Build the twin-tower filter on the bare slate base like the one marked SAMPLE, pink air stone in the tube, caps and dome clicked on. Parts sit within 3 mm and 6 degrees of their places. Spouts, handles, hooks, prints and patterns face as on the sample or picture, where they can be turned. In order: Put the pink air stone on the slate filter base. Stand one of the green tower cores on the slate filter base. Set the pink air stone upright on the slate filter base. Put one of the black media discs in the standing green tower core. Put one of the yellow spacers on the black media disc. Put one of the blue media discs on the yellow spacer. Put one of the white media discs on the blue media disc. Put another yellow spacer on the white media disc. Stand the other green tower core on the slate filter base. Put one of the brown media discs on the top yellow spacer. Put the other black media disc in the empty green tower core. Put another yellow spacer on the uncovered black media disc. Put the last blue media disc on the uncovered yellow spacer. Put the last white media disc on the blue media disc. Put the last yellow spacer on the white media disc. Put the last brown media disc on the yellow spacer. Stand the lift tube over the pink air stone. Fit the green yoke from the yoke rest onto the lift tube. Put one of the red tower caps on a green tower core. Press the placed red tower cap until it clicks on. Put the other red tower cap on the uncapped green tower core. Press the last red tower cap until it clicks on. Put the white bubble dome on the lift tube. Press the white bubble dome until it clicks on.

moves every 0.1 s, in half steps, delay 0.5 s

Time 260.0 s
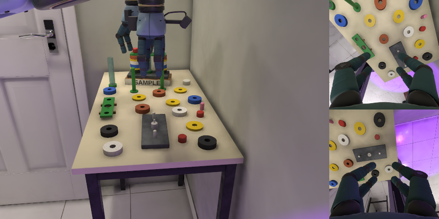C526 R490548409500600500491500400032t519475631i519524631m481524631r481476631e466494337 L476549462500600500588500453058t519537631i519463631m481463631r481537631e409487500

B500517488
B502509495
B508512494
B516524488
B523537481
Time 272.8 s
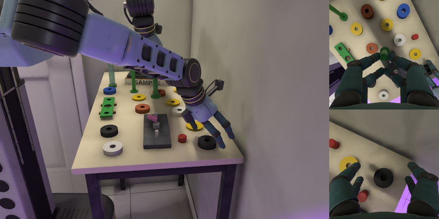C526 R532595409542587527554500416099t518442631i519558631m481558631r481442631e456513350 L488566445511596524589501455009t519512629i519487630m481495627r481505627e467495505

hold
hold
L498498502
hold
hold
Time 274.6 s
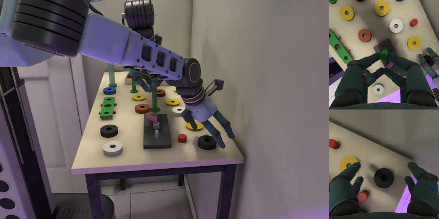C526 R532595410542587527554500416099t518442631i519558631m481558631r481442631e456513350 L489572436508597523590503456009t519512629i519487630m481495627r481505627e467500496

hold
L498510502
L498516502
L498530502
L498542504
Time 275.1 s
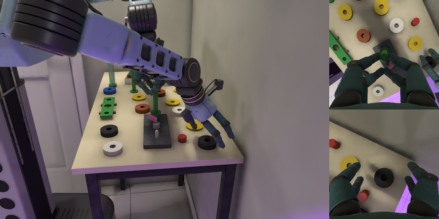C526 R532595410542587527554500416099t518442631i519558631m481558631r481442631e456513350 L489574437508597524590503456008t519512629i519487630m481495627r481505627e467501496

L498536504
hold
L498512502
hold
hold
L498502504t500487495i500522489m500516491r500484491
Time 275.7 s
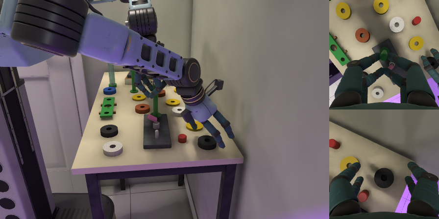C526 R532595410542587527554500416099t518442631i519558631m481558631r481442631e457513350 L489579437508597524590503456008t519512629i519487630m481495627r481505627e467503495

L498500504t500500501i500501500m500501500r500501500
Lt500502500i500498500m500498500r500502500
L498496502t500504500i500496500m500496500r500504500
L495482493500502500500t500511500i500490500m500487501r500512501
L490468483502504498500t500514500i500488500m500484502r500515502
L486468476507516495500t500509501i500491501m500485503r500514503
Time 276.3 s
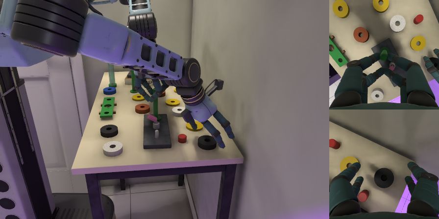C526 R532595410542587527554500416099t518442631i519558631m481558631r481442631e457513351 L489579437508597524590503456009t519512630i519487630m481495627r481505627e467504495

L486480476513526491500i500496500m500490502r500510502
L488494479517534488500
L490500483520538486500m500497501
L490502483518538484500
L490502485518538482500r500501500
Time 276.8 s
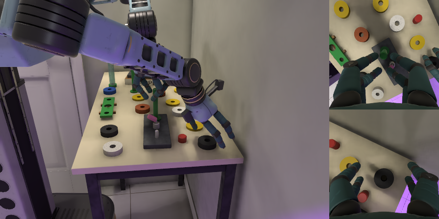C526 R532595410542587527554500416099t518442631i519558631m481558631r481442631e456513350 L489576435509597524589503455032t519525630i519476631m481482629r481518629e467502493

L490504485516538482500m500499500
L490506485516538482500
L492508485514540481500e492508479
L495512487512538479500e498520486
L497514490510538479500e503528494
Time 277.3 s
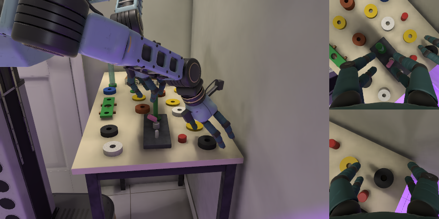C526 R532595410542587527554500416099t518442631i519558631m481558631r481442631e456513350 L487575430525592532575502434036t519526631i519474631m481475631r481525631e464500484

L501516492510538479500e504528498
L502516496508540479500e508530505
L504516498509538477500e509526513
L506516503507538477500e510526517
L506518505505538476500e510528517
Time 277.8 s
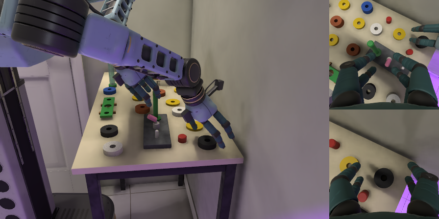C526 R532595410542587527554500416099t518442631i519558631m481558631r481442631e456513350 L486577427546583531554502416036t519526631i519474631m481474631r481525631e462501480

L508520505504536478500e512530523
L508520505502530480500
L506514505501520486500
hold
hold
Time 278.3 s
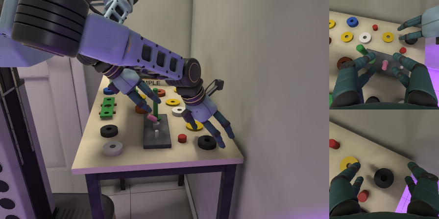C526 R532595410542587527554500416099t518442631i519558631m481558631r481442631e456513350 L488580426566572521529501404036t519526631i519474631m481474631r481525631e464507482

hold
L498512502500498500500
L500522502500496500500
L500528500
L498524500e500528502
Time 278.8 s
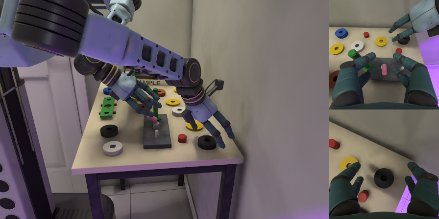C526 R532595410542587527554500416099t518442631i519558631m481558631r481442631e456513350 L490583426576564510512500401036t519526631i519474631m481474631r481525631e465509484

L498518502e502530504
L498512502e503528510
hold
hold
hold
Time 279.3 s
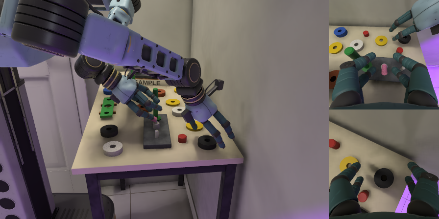C526 R532595410542587527554500416099t518442631i519558631m481558631r481442631e456513350 L490586426576564511514500401036t519526631i519474631m481474631r481525631e464512483

hold
Lt500494500i500506500m500506500r500495500
Lt500488500i500512500m500512500r500489500
Lt500488500m500512500r500489500
Lt500489500i500511500m500511500r500489500
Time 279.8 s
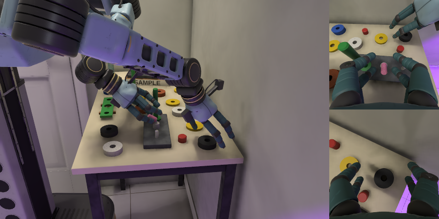C526 R532595410542587527554500416099t518442631i519558631m481558631r481442631e457513350 L490589426576564511514500401036t519526631i519474631m481474631r481525631e465516484

Lt500496499i500507498m500508498r500493498
Lt500497500i500504500m500504500r500497500
Lt500496498i500507497m500509496r500492497
Lt500489495i500516493m500519491r500482492
Lt500484491i500524486m500528484r500473485
Lt500487493i500520488r500473485
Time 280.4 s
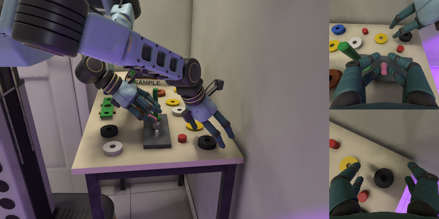C526 R532595410542587527554500416099t518442631i519558631m481558631r481442631e457513350 L490589426576564511514500401010t519513631i519487631m481486631r481514631e465516484

Lt500494497i500510494m500519490r500481491
Lt500501501i500500499m500510496r500491497
Lt500505502i500494502m500504499r500497499
Li500494502
hold
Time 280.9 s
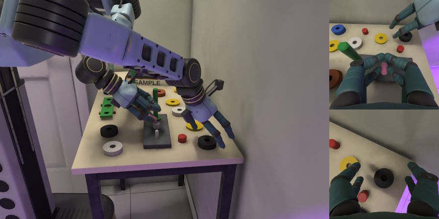C526 R532595410542587527554500416099t518442631i519558631m481558631r481442631e457513350 L490589426576564511514500401000t519506628i519496628m481488631r481513630e465516484

Lt500495498i500507497m500515494r500486494
Lt500487494i500519490m500524487r500476488
Lt500485492i500522487m500528484r500472485
Lt500491495i500514492m500524487r500476488
Lt500498499i500504498m500514493r500486494
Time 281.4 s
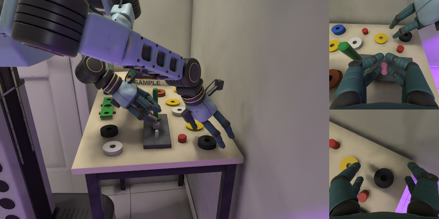C526 R532595410542587527554500416099t518442631i519558631m481558631r481442631e456513350 L490589426576564511514500401004t519511630i519490629m481487631r481514631e465516484

Lt500505502i500494502m500505498r500496498
Lt500506502i500493503m500504499r500497499
Li500494502
Lt500496498i500506497m500514494r500486494
Lt500487494i500518490m500524487r500476488
Lt500484492i500522487m500528484r500472485
Lt500489494i500516490
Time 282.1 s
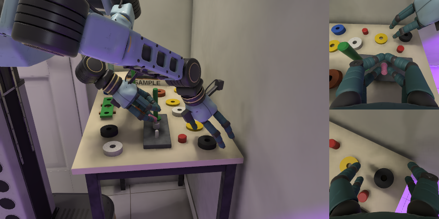C526 R532595410542587527554500416099t518442631i519558631m481558631r481442631e456513350 L490589426576564511514500401000t519509629i519493628m481487631r481514631e465516484

Lt500495498i500508496m500519491r500481491
Lt500502501i500498501m500510496r500491496
Lt500506503i500492503m500504499r500497499
hold
Lt500501500i500499500m500509496r500491497
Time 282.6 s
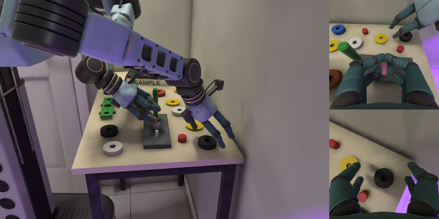C526 R532595410542587527554500416099t518442631i519558631m481558631r481442631e457513350 L490589426576564511514500401000t519507627i519496626m481488631r481513630e465516484

Lt500491495i500512494m500519490r500481491
Lt500484492i500522488m500528484r500472485
hold
Lt500492497i500512494m500523488r500476488
Lt500499500i500503499m500514494r500486494
Lt500506503i500493503m500504499r500496499
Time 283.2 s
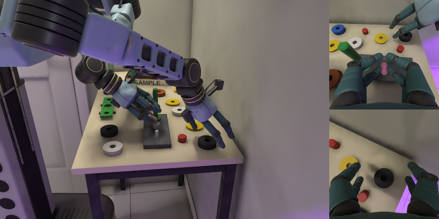C526 R532595410542587527554500416099t518442631i519558631m481558631r481442631e457513350 L490589426576564511514500401001t519509628i519492627m481488631r481514631e465516484

Li500493503m500504499r500497499
Lr500496499
Lt500495498i500506497m500514494r500486494
Lt500487493i500518490m500524487r500476487
Lt500485492i500522488m500528484r500472485
Lt500489494i500517490
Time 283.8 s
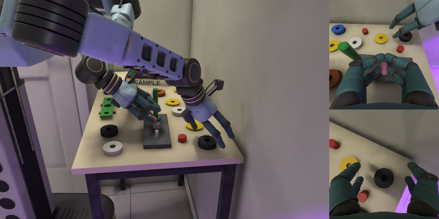C526 R532595410542587527554500416099t518442631i519558631m481558631r481442631e456513350 L490589426576564511514500401002t519510629i519492628m481487631r481514631e465516484

Lt500496498i500508496m500519490r500481491
Lt500502501i500498501m500510496r500491496
Lt500506503i500492503m500504499r500497499
Lt500506502
Lt500501500i500499500m500509496r500492497
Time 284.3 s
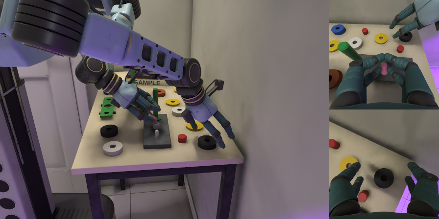C526 R532595410542587527554500416099t518442631i519558631m481558631r481442631e457513350 L490589426576564511514500401000t519506627i519496626m481488631r481513630e465516484

Lt500491496i500512495m500519491r500481492
Lt500484492i500522488m500528484r500472485
hold
Lt500492496i500512493m500524487r500477488
Lt500499500i500503499m500514494r500486494
Lt500506503i500493503m500505499r500496499
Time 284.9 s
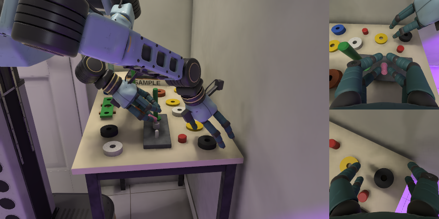C526 R532595410542587527554500416099t518442631i519558631m481558631r481442631e457513350 L490589426576564511514500401001t519510629i519492627m481488631r481514631e465516484

Li500492503m500504499r500497499
hold
Lt500495498i500506497m500514494r500486494
Lt500487493i500519490m500524487r500476488
L496496502t500485492i500522488m500528484r500472485
L496492502500500502500t500489494r500473485
L498482498499508510500t500496498i500508496m500519490r500481491
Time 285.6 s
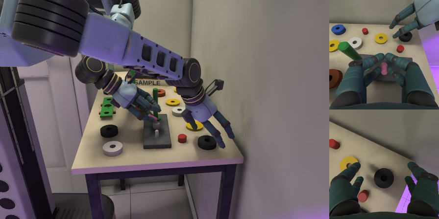C526 R532595410542587527554500416099t518442631i519558631m481558631r481442631e457513350 L490589426576564511514500401005t519511630i519490629m481487631r481514631e465516484

L502472496498514520500t500502501i500498501m500510496r500491496
L507470495497520528500t500506503i500492503m500504499r500497499
L511472495497518532500
L511478495498518536500t500501501i500499501m500509497r500491497
L513480495498516538500t500491496i500512494m500519491r500481491
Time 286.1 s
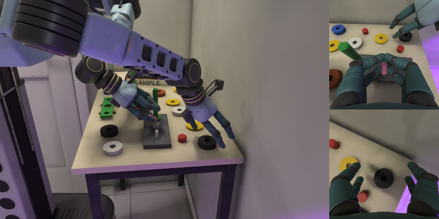C526 R532595410542587527554500416099t518442631i519558631m481558631r481442631e457513350 L490588426575565511514500401000t519506627i519496626m481488631r481513630e465515485

L512484497500516538500t500484492i500522488m500528484r500472485
L514488498500516540500
L514492500502516540500t500492496i500512493m500523487r500476488
L514494500501516542500t500499499i500503499m500514493r500486494
L512498501504514541500t500506502i500493503m500504498r500496499
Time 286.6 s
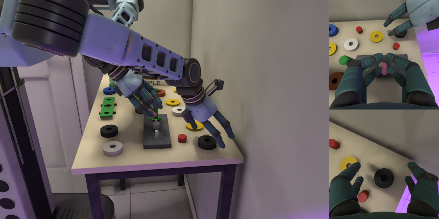C526 R532595410542587527554500416099t518442631i519558631m481558631r481442631e456513350 L491583424561580501501501400004t519511630i519490628m481488631r481514631e468510494

L512502501504514541500t500506502i500492503m500504499r500497499
L510506503504512541500r500496499
L510510505506512539500t500495498i500506497m500514494r500486494
L510514505506512537500t500487494i500518490m500524487r500476488
L509516507506510535500t500484493i500522488m500528484r500472485
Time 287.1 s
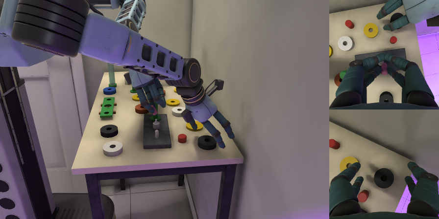C526 R532595410542587527554500416099t518442631i519558631m481558631r481442631e456513350 L494582423534594497490500401000t519508628i519495626m481488631r481513630e469511499

L507520509507510533500t500489495i500516491
L505522511505508529500t500496498i500507497m500519491r500481491
L501516510504506519500t500502501i500498501m500510496r500491496
L499508506t500507503i500492504m500504499r500497499
Li500493503
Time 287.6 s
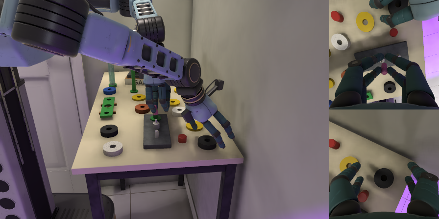C526 R532595410542587527554500416099t518442631i519558631m481558631r481442631e456513350 L496584424506600499481500402000t519507627i519495626m481488631r481513630e468517495

L498498502500500500500t500501500i500499500m500508496r500491497
Lt500491496i500513494m500519491r500481492
L498498502t500484492i500522487m500528484r500472485
Li500519489m500527485
Lt500492496i500511494m500522488r500477488
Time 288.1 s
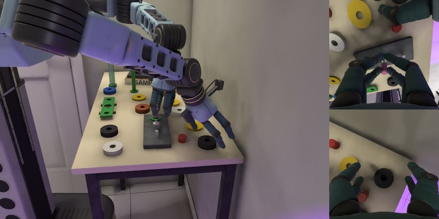C526 R532595410542587527554500416099t518442631i519558631m481558631r481442631e456513350 L497587425490599502476500403002t519510629i519492628m481487631r481514631e466520491

Lt500499500i500502499m500513494r500487494
Lt500506503i500492504m500503499r500497499
Li500492503
hold
Lt500495498i500506497m500514494r500486494
L498506504t500487493i500519490m500524488r500476488
L496512504t500484492i500522488m500528485r500472485
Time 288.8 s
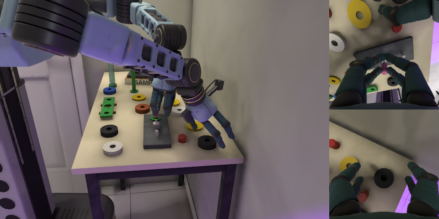C526 R532595410542587527554500416099t518442631i519558631m481558631r481442631e456513350 L497587425490599502476500403000t519508628i519494627m481488631r481514631e466520490

L496514504t500489494m500527485
L498512502t500495498i500508496m500520490r500480491
L498510502t500502501i500499501m500510496r500489496
L498508502t500506503i500492504m500503499r500496499
Li500492503
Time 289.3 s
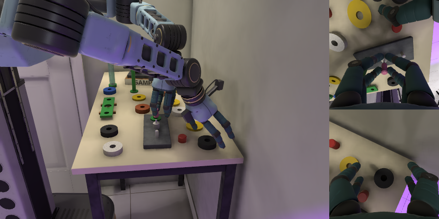C526 R532595410542587527554500416099t518442631i519558631m481558631r481442631e456513350 L497588425490599503476500403000t519507628i519496626m481488631r481513630e466520491

Lt500501500i500497501m500507497r500492497
Lt500492496i500511494m500518492r500482492
Lt500484492i500522487m500528485r500473485
Li500521488m500527485r500473485
Lt500492496i500513493m500524487r500476488
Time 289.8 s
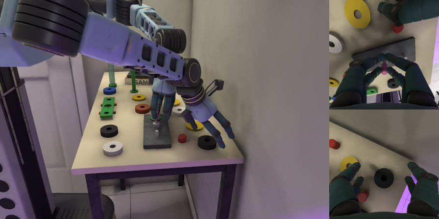C526 R532595410542587527554500416099t518442631i519558631m481558631r481442631e456513350 L497590425490599502476500403001t519510629i519492628m481487631r481514631e466521490

Lt500498499i500504498m500515493r500485493
Lt500505502i500494503m500505498r500495498
L498500502t500506503i500492503m500503499r500497499
L498502502t500505502r500496499
L500506502t500497499i500504498m500512495r500488495
